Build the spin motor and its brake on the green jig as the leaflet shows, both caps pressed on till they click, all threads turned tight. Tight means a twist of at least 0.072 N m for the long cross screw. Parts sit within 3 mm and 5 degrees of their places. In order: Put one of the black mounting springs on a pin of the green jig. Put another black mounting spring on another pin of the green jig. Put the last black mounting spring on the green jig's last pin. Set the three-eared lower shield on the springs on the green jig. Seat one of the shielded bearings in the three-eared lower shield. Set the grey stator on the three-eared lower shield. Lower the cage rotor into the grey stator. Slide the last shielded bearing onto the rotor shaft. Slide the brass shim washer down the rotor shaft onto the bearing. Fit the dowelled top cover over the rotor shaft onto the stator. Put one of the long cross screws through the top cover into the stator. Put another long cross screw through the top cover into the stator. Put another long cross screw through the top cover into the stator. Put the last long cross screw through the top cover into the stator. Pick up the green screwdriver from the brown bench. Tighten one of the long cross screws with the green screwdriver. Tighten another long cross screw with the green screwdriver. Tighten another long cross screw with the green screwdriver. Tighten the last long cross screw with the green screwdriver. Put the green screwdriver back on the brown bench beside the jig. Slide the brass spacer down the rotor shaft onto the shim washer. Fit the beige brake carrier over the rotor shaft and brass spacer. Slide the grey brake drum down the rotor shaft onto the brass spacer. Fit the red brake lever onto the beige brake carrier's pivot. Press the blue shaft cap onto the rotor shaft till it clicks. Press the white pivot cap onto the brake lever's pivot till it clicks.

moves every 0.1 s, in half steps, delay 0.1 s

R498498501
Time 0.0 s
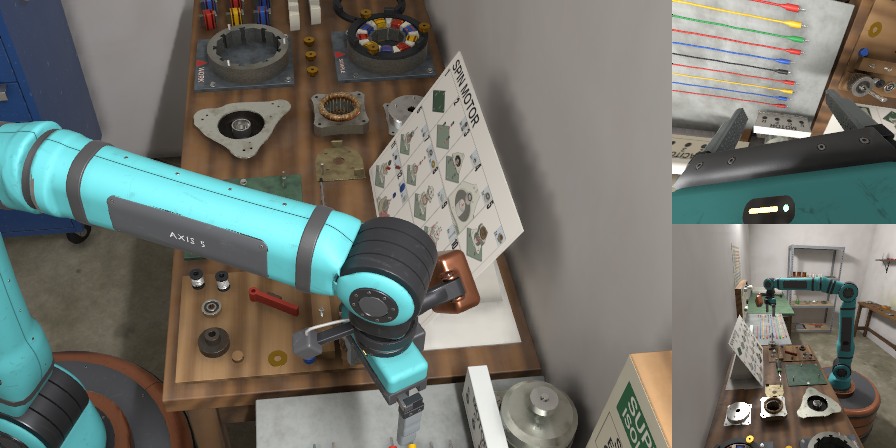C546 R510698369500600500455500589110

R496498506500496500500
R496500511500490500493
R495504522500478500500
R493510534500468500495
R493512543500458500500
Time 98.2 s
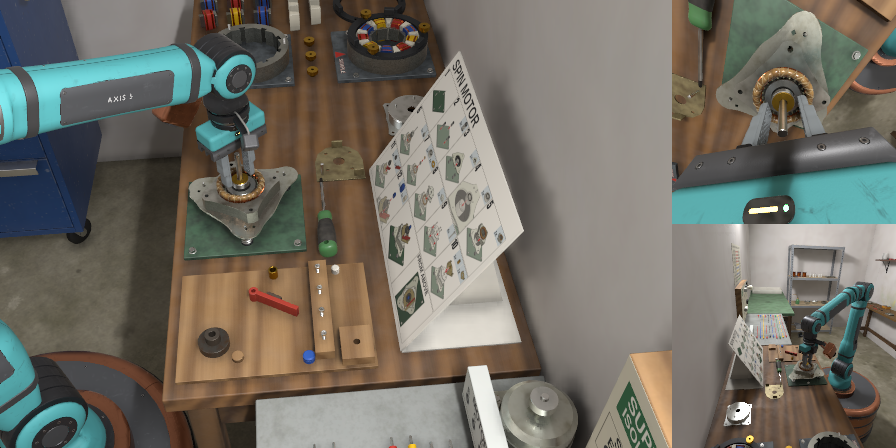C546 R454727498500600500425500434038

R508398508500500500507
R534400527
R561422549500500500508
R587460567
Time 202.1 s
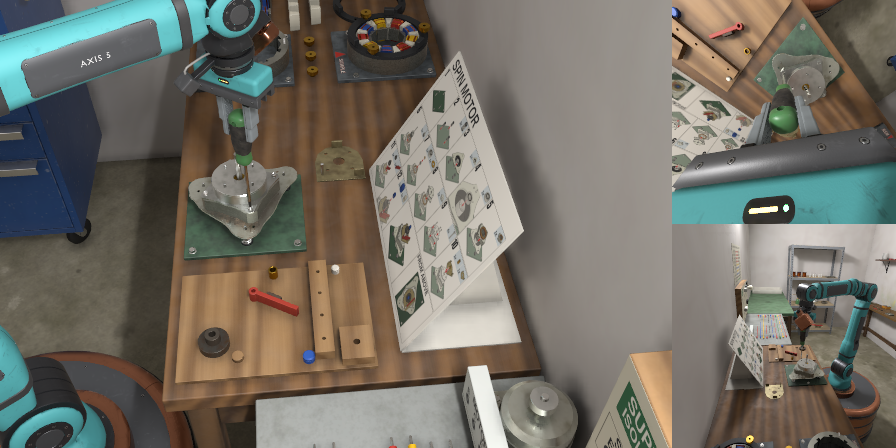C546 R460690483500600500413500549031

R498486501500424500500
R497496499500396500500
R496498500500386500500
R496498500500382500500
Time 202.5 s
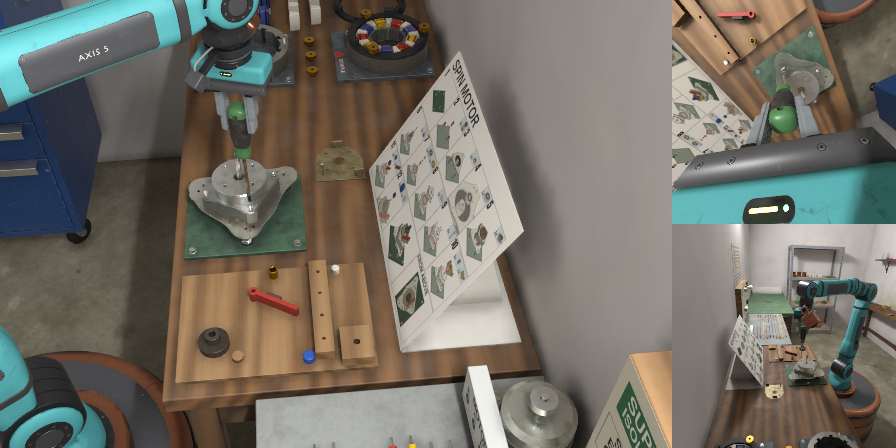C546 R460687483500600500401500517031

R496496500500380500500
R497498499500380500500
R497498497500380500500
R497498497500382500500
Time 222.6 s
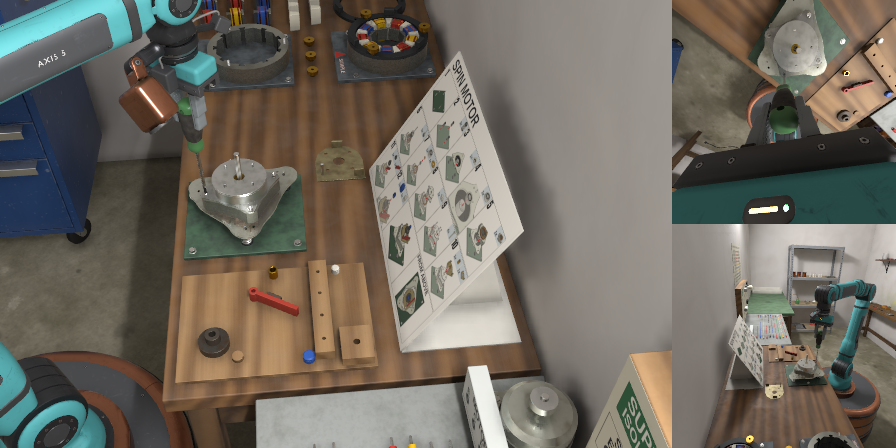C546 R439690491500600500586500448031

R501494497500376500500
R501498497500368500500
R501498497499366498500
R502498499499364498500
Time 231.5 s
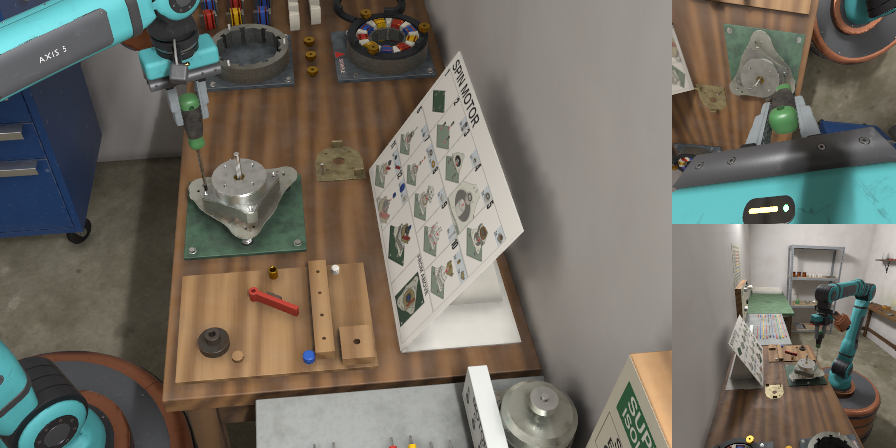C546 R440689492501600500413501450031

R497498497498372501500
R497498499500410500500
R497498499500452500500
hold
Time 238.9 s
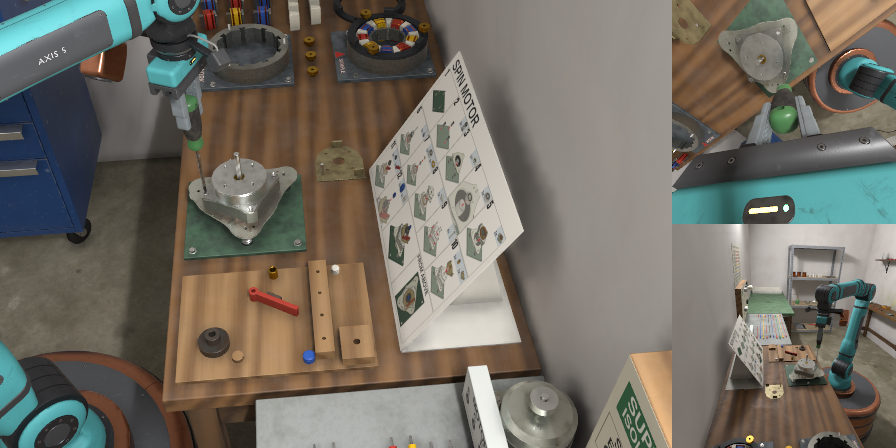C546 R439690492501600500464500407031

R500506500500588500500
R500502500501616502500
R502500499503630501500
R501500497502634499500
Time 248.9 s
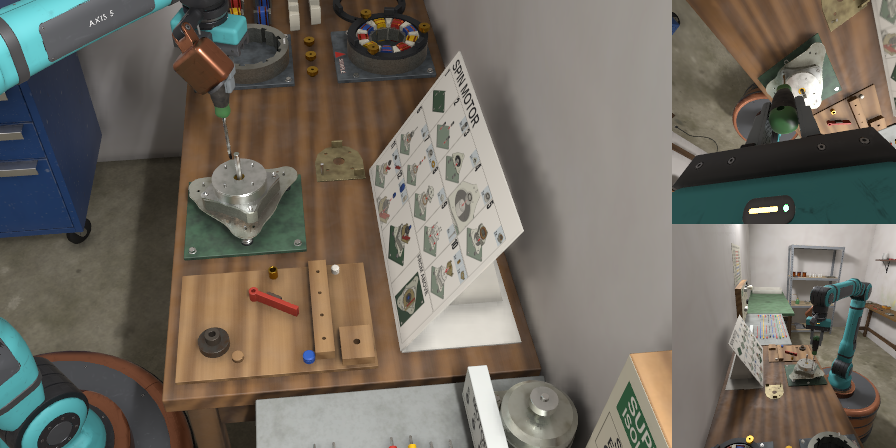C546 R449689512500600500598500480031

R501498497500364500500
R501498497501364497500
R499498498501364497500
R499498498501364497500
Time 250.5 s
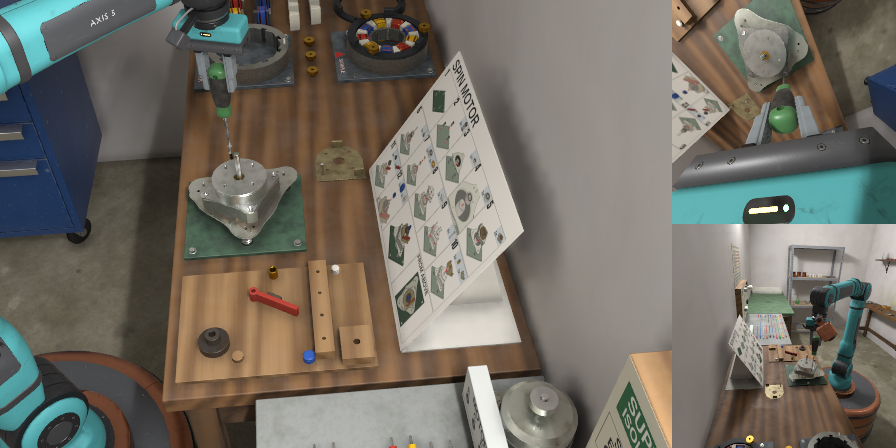C546 R449689512501600500401501512031

R497498499498364501500
R497498499498364501500
R497498499498364501500
R497498497500372500500
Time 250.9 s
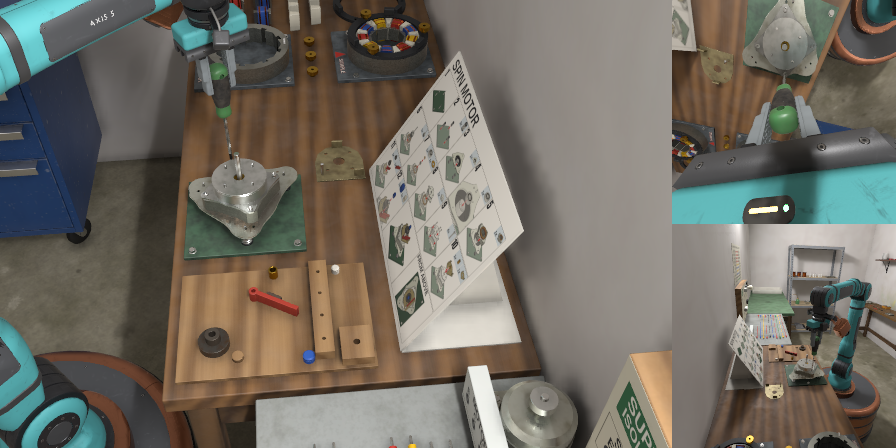C546 R449689512501600500423501437031

R497496497500410500500
R497496497500452500500
hold
hold
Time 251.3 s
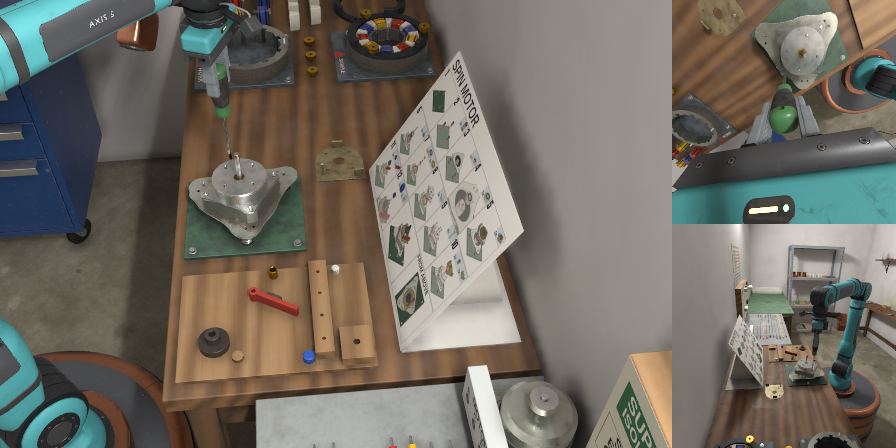C546 R449689512500600501471501404031

hold
hold
R497504499500516500500
R497510499500536500500
R500510500500572500500
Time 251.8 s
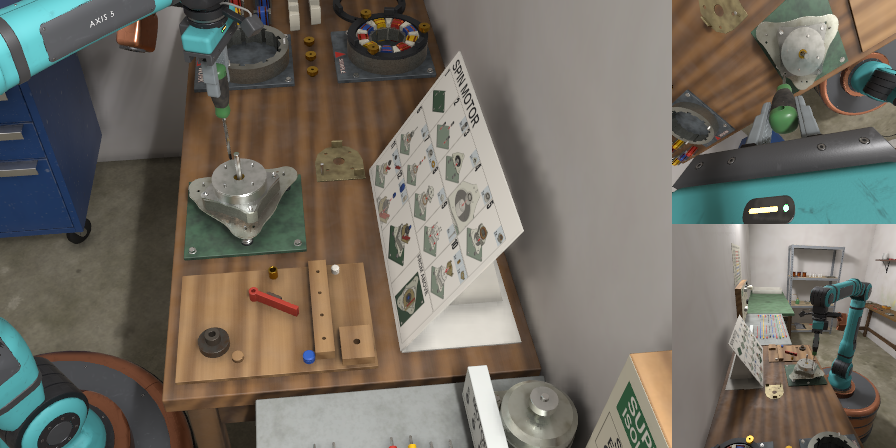C546 R449689512500600501471501404031

R500504500500602500500
R502500499500624500500
R501500497502632499500
R501500497502636499500
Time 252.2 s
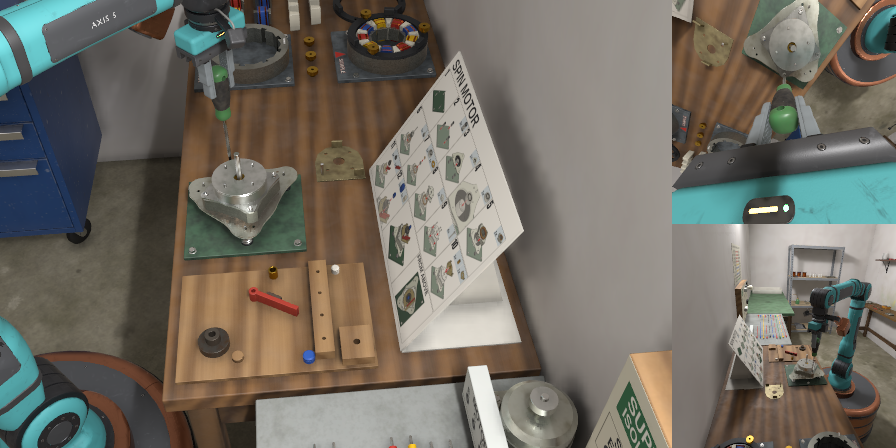C546 R449691513500600500427500432031

R501500497502636499500
R499500498502636499500
R499500498502636499500
R498500496502636499500
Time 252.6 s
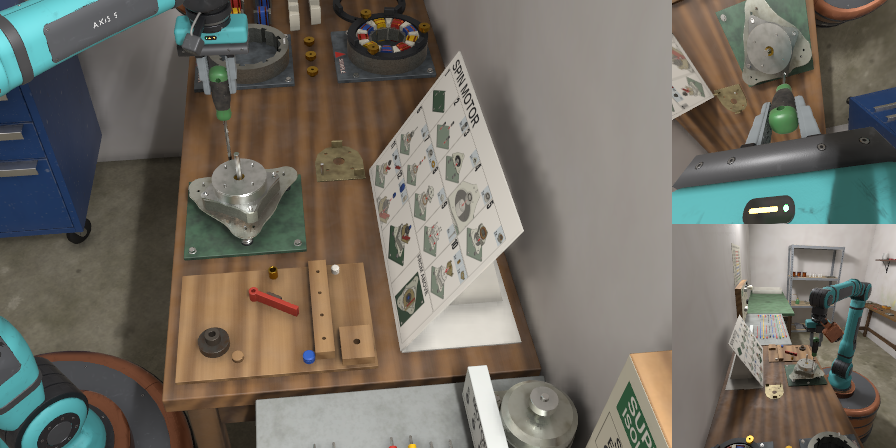C546 R449691512500600500400500506031

R498500496502636499500
R498500496502636499500
R498500496502636499500
R499500498500636500500
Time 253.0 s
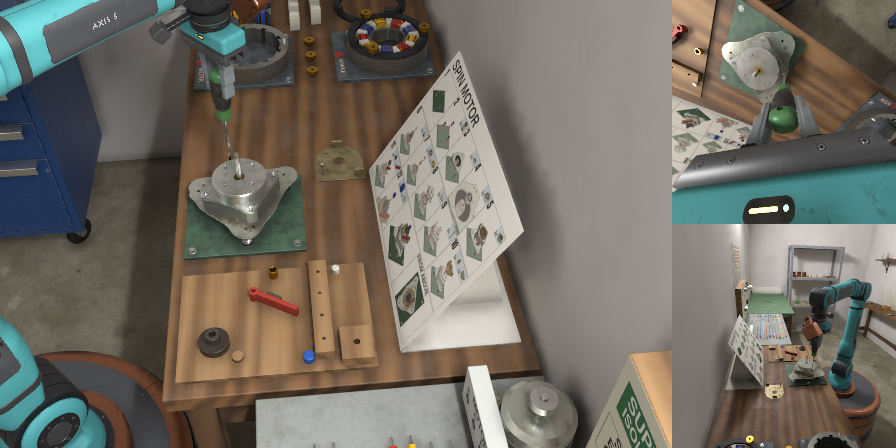C546 R449691512500600500435500576031

R499500498500636500500
R497500499500636500500
R497500497501636497500
R497500497501636497500
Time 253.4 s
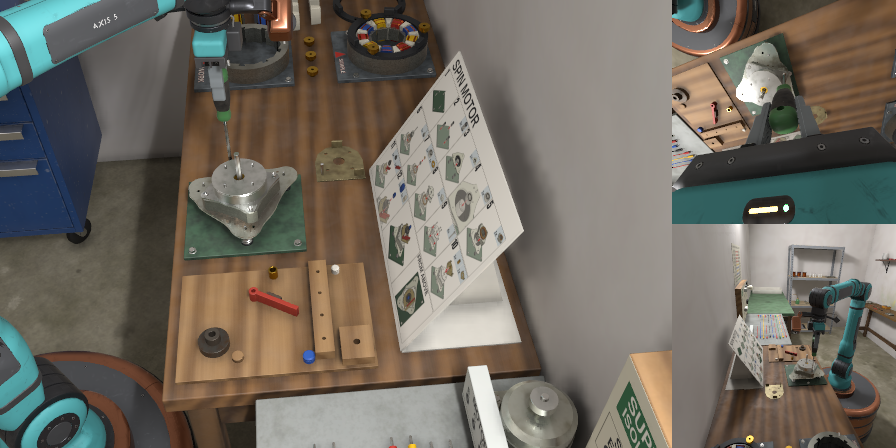C546 R449691512499600500510500599031

R497500497500636500500
R497500499500636500500
R497500499500636500500
R497500499500636500500
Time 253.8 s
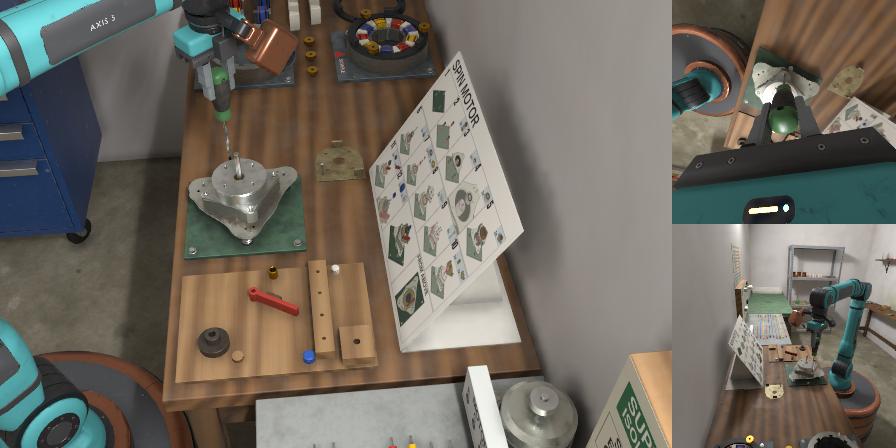C546 R449691511500600501579500561031

R497500499500636500500
R498500501500636500500
R498500501500628500500
R498500501500592500500
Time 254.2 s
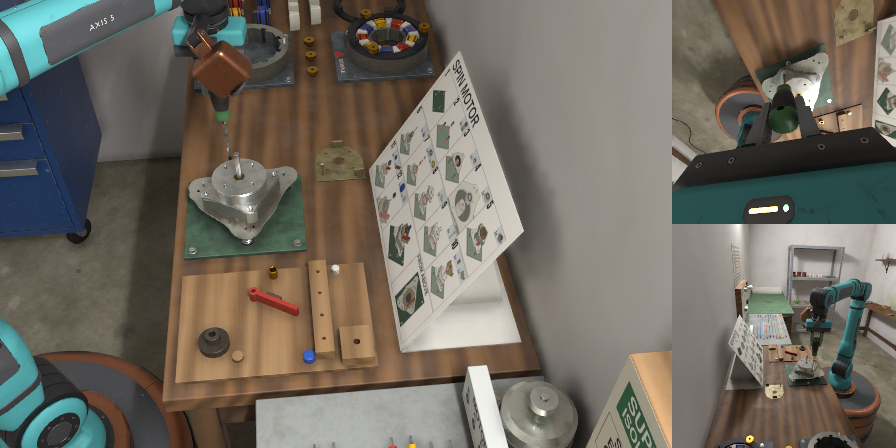C546 R449691512500600500599500485031

hold
hold
hold
hold
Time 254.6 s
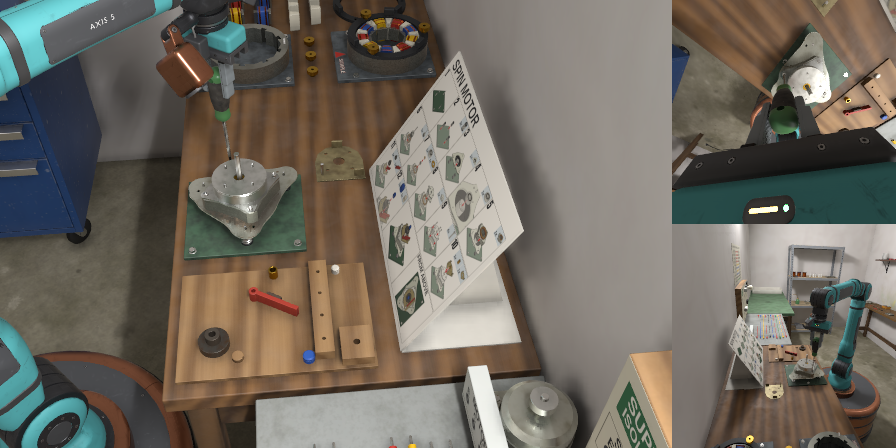C546 R449691512500600500585500447031

hold
R499490498500484500500
R498482496500464500500
R498482496500428500500
R498488496501396497500
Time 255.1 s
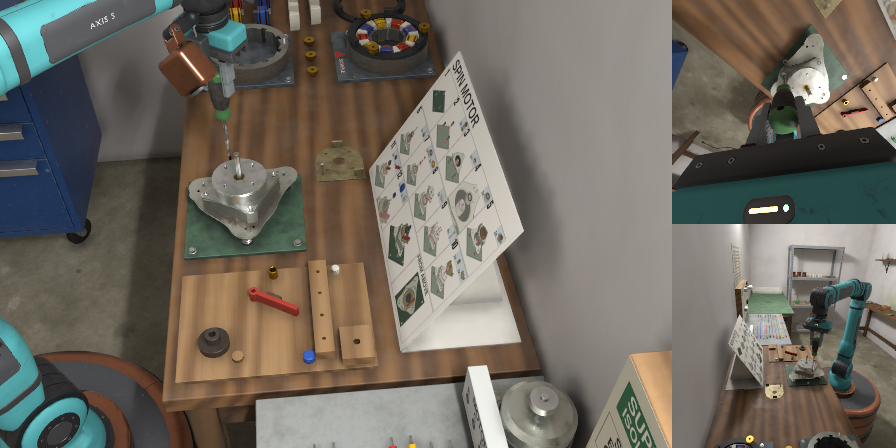C546 R449690512500600500589500454031

R501494497501376497500
R501498497499368498500
R501498497499364498500
R501498497499364498500
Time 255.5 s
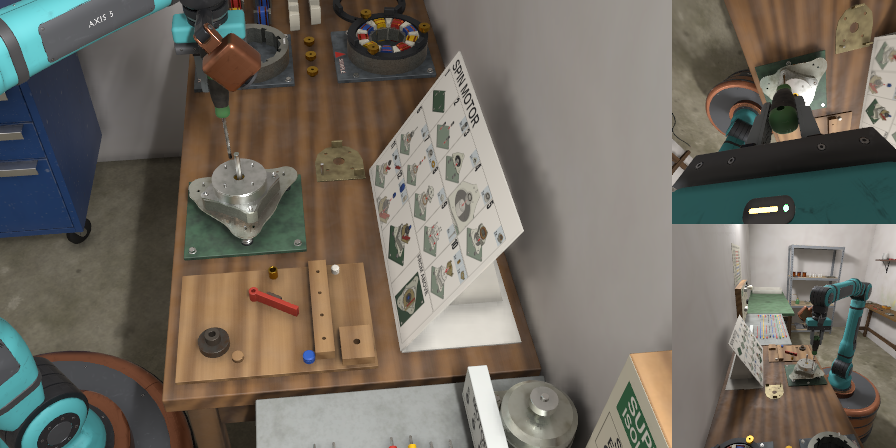C546 R449689512500600500598500518031

R499498498500364500500
R500498500500364500500
R500498500500364500500
R500498500502364499500
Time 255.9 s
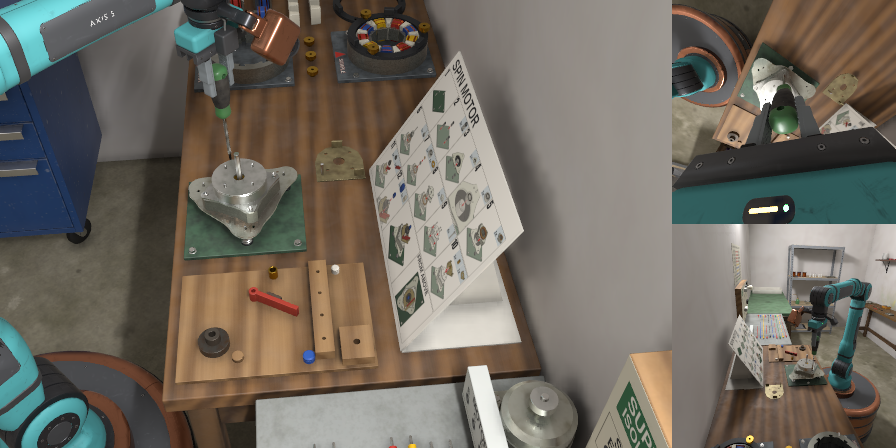C546 R449689512500600500554500584031

R500498500502364499500
R500498500502364499500
R500498500500364500500
R498498501500364500500
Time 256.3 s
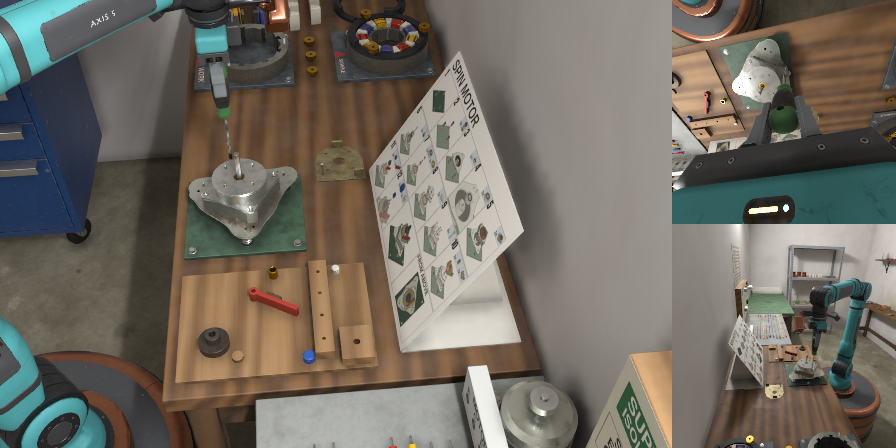C546 R449689512500600500477500597031

R498496501500364500500
R497496499500364500500
R497498499500364500500
R497498499500364500500
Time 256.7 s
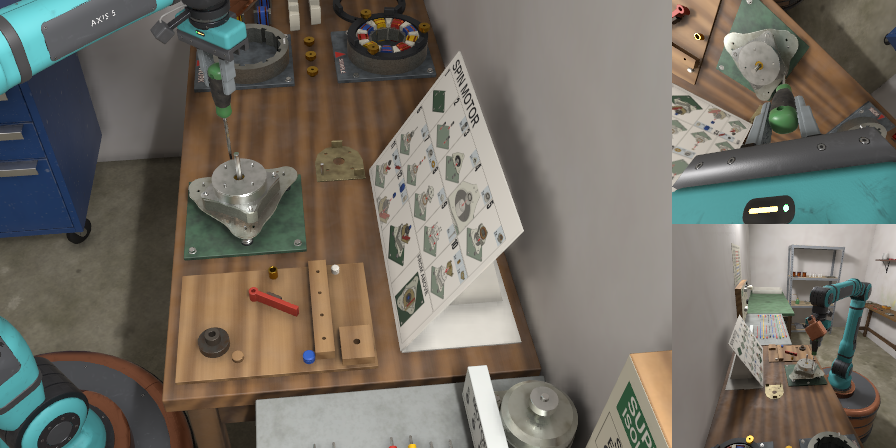C546 R449689512501600500414500550031

R497498499500364500500
R497498499500364500500
R497498499500364500500
R497498497498364501500
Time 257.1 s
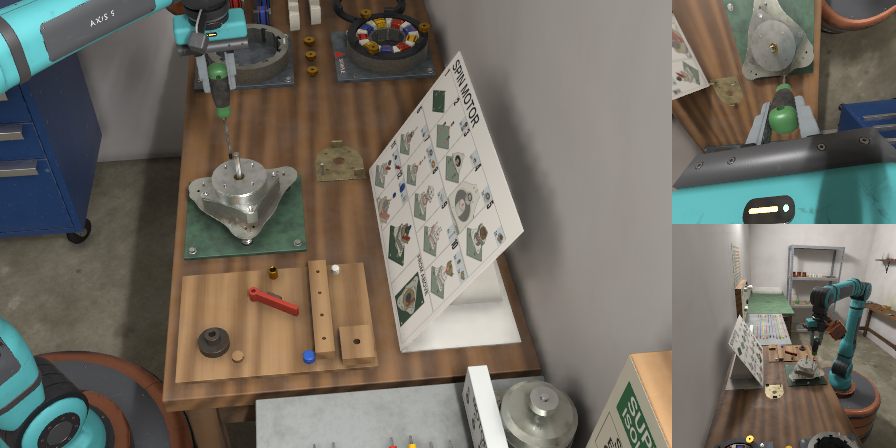C546 R449689512501600501404501472031

R497498497497364499500
R497498497497372499500
R497498499500408500500
R497498499
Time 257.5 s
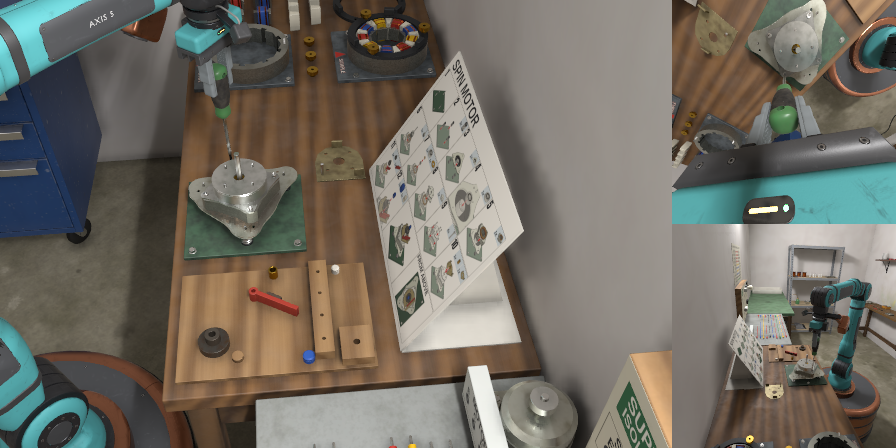C546 R449689512501600500453501412031

R497498499500484500500
hold
hold
hold
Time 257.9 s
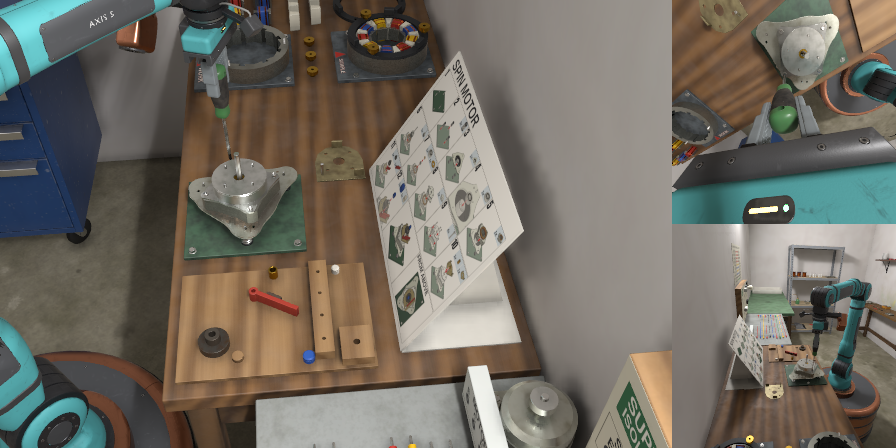C546 R449689512501600500473501404031

R499504498500516500500
R499508498500536500500
R499508498500572500500
R499504498500602500500
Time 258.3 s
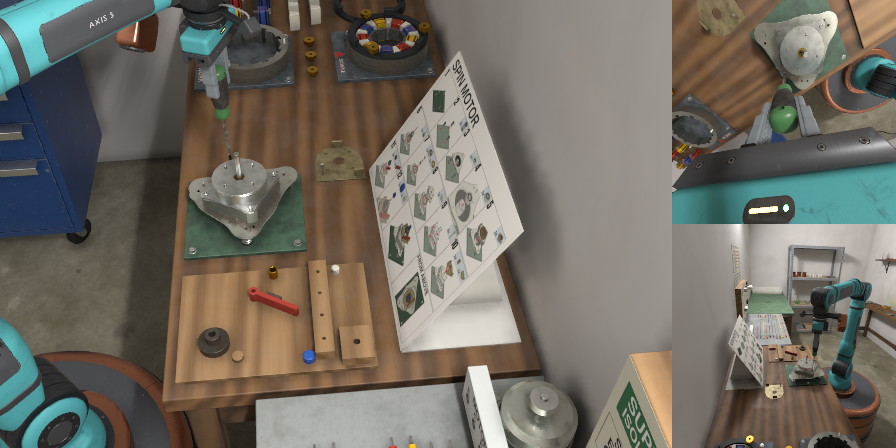C546 R449690512501600500465500406031

R501500497503624501500
R501500497503632501500
R501500497503636501500
R499500498500636500500
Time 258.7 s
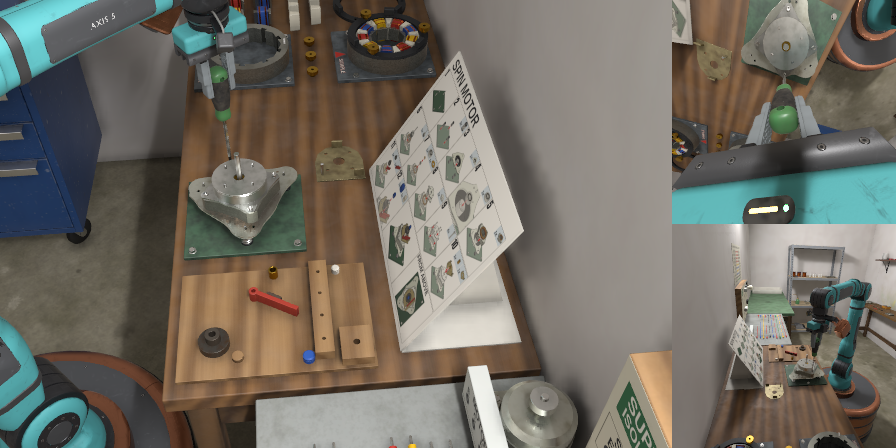C546 R449691512500600500415500448031

R499500498500636500500
R499500498500636500500
R500500496502636499500
R500500496502636499500
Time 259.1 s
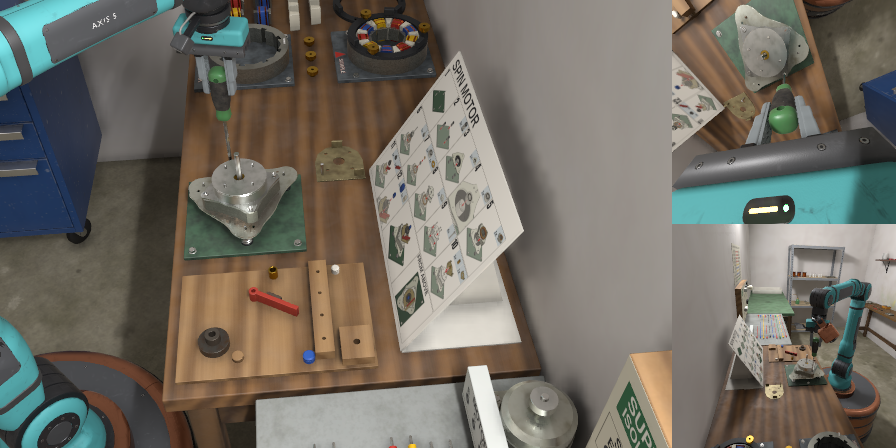C546 R449691512500600500403500526031

R498500496502636499500
R498500496500636500500
R499500498500636500500
R498500496500636500500
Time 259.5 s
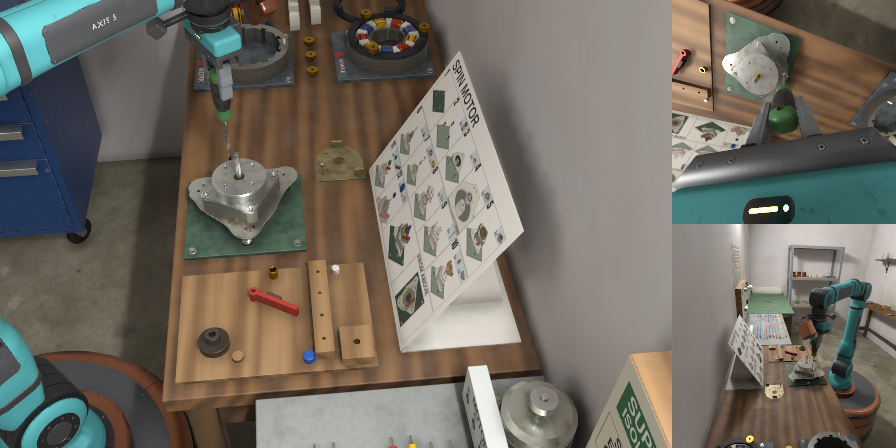C546 R449691512500600500452500588031

R497500497500636500500
R497500497499636498500
R497500497499636498500
R497500499500636500500
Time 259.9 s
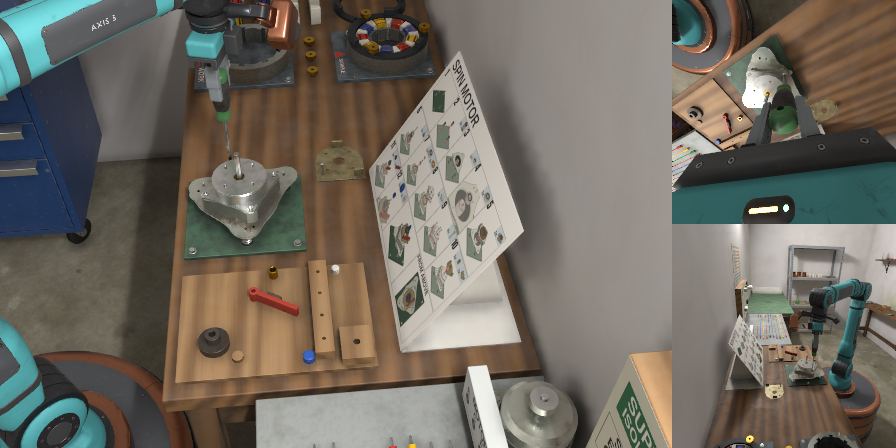C546 R449691511500600501530499595031

R497500499500636500500
R497500499500636500500
R497500499500636500500
R497500499500636500500
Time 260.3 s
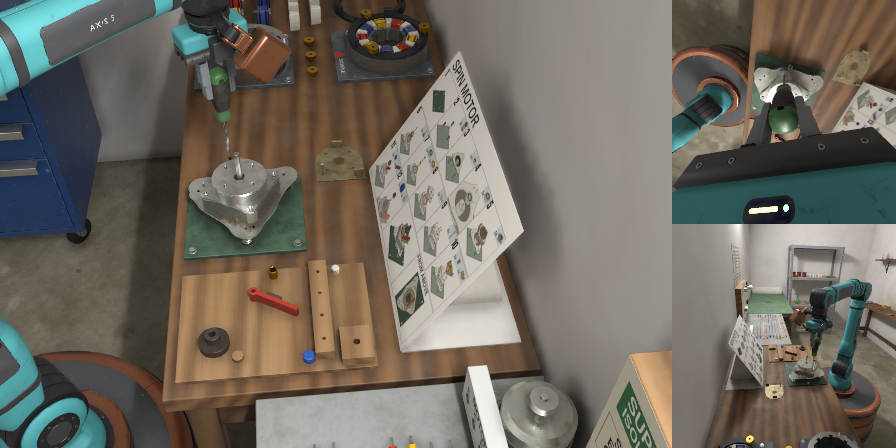C546 R449691511500600501590500544031

R497500499500636500500
R497500499500628500500
R497500499500592500500
hold
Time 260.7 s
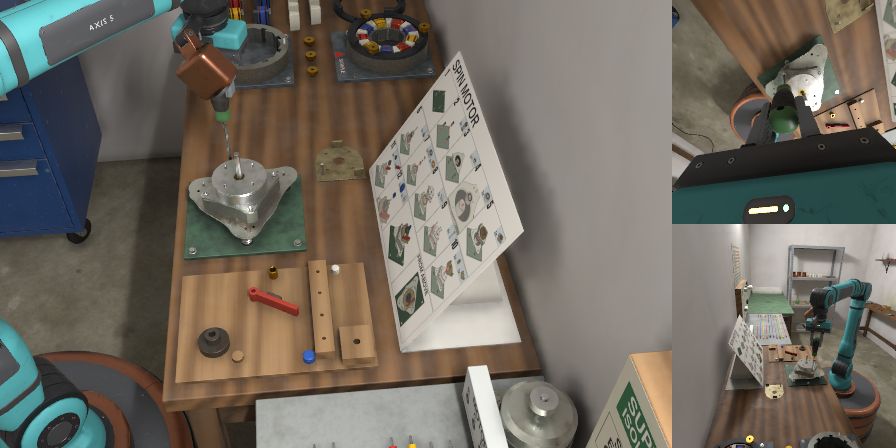C546 R449691512500600501594500466031

hold
hold
hold
hold
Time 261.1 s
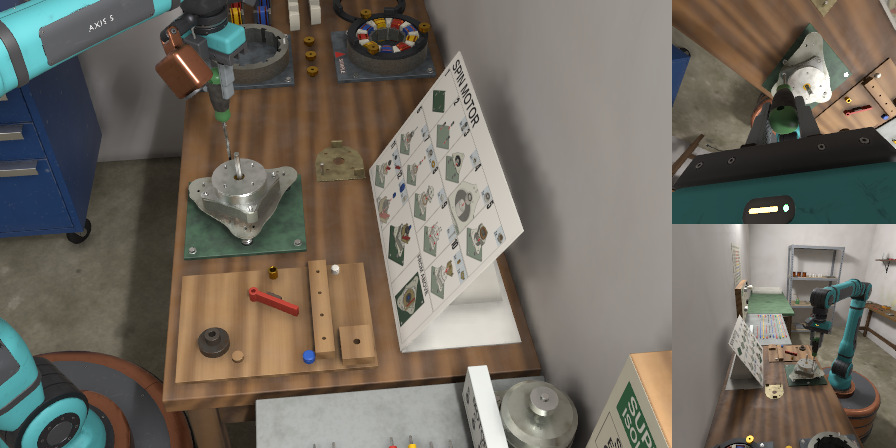C546 R449691512500600501585500447031

R499490498500484500500
R499482498500464500500
R499482498499428498500
R498488496499396498500
R501494497499374498500
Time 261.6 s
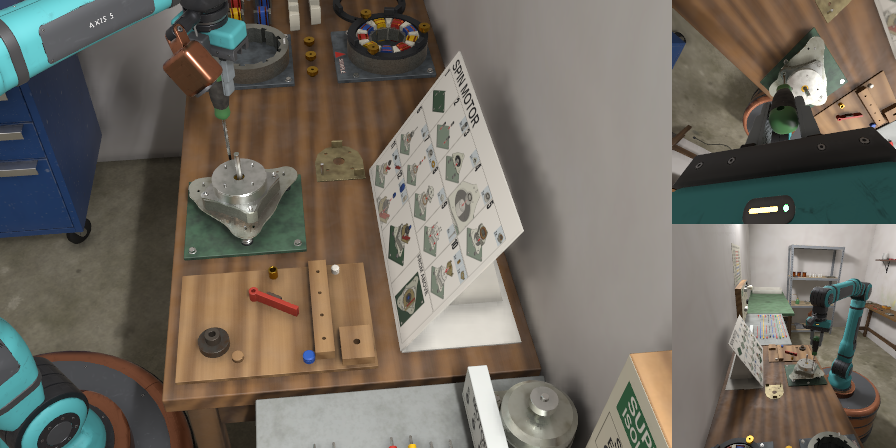C546 R449689512500600501593500464031

R501496497499366498500
R501498497499366498500
R499498498499364498500
R499498498500364500500
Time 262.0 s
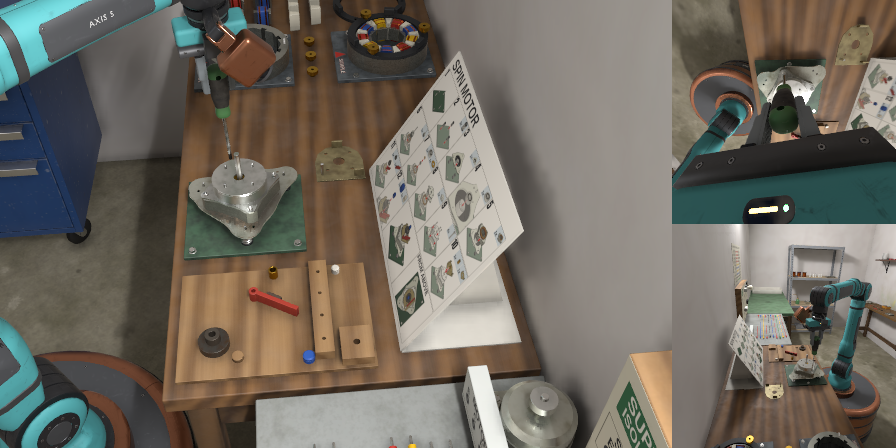C546 R449689511500600500592500538031

R502498499500364500500
R502498499500364500500
R500498500502364499500
R500498500502364499500
